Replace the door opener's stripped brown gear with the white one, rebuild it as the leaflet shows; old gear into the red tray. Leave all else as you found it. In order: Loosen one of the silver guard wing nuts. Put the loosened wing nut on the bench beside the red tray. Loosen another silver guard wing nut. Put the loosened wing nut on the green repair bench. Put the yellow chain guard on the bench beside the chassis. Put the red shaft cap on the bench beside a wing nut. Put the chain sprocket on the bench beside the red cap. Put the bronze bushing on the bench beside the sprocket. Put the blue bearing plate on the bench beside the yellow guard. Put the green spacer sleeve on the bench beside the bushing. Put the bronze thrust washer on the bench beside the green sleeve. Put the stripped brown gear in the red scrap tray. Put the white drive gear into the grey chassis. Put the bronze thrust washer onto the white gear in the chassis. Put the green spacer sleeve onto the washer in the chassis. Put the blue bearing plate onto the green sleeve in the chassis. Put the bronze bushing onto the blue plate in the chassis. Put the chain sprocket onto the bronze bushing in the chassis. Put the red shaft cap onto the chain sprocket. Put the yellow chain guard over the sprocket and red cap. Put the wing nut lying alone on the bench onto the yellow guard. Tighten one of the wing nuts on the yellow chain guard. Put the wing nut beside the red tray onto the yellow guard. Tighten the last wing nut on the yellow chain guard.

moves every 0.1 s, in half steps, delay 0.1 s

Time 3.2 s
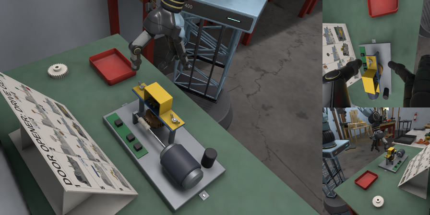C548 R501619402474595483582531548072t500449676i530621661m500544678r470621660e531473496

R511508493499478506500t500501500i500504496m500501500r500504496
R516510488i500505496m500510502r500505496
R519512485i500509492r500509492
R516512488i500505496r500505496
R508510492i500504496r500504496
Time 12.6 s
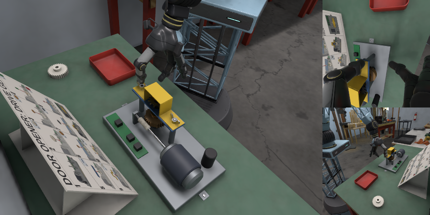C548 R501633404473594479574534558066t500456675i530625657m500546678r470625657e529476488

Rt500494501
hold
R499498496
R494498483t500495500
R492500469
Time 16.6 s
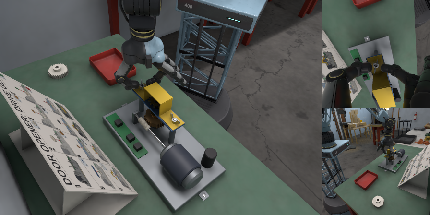C548 R495631392500600500595500531017t500479657i530624657m500519658r470624657e504490482

Rt500506498i500496504m500492497r500496503
Rt500499501i500499500m500500502r500500499
Ri500501499r500501499
Rm500505503
Rm500505502
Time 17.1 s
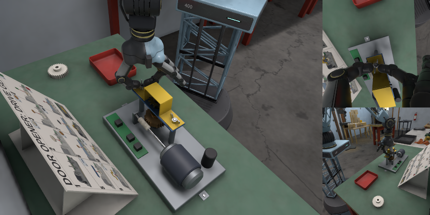C548 R495631392500600500595500531011t500481657i530623658m500514658r470623658e504490482

Rt500502500m500499501
Rt500506500m500495500
hold
Rt500505500m500495500
Rt500500499m500499499
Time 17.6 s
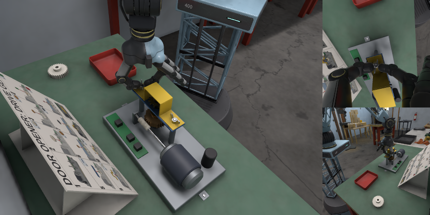C548 R495631392500600500595500531008t500483658i530625657m500514660r470624657e504490482

Rt500502498i500498502m500495497r500498502
Rt500504496i500493506m500491495r500493506
Rt500506496i500493506m500489494r500493506
R500500500500498500500i500492506r500492506
R500500500500484500500t500507496i500492506r500492506
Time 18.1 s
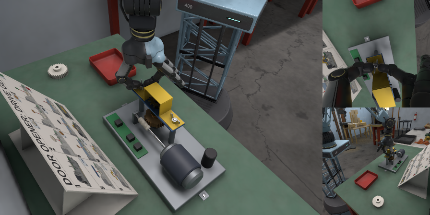C548 R495631392500600500595500531008t500482658i530619662m500514660r470618663e504490482

R500500502500468500500i500492506r500492506
R499500502500460500500i500492505r500492505
R499500502500458500500i500492505r500492505
R498500500500458500500i500492505r500493504
R498500500500458500500i500492505r500492504
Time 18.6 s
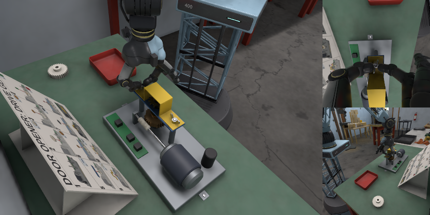C548 R495631392500600500582500558008t500482658i530606671m500513660r470606671e500492483

R498500500500460500500
R498500500500460500500r500494503
R498498500500458500500r500494502
R498498500498458500500
R500500500498458500500
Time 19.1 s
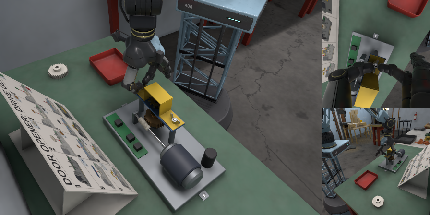C548 R495631392500600500555500583008t500482658i530600675m500514660r470595676e496494485

R498500500500462500500
R500500500500476500500
hold
hold
R500492500
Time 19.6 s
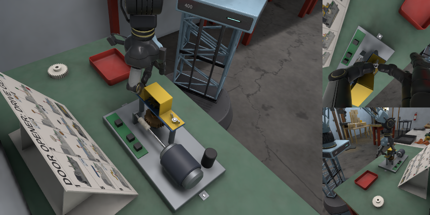C548 R495631392500600499536501593008t500482658i530599675m500514660r470594676e493496487

R500486500
R500482500
R499482504
R502474524502506500500
R504468550502512500500
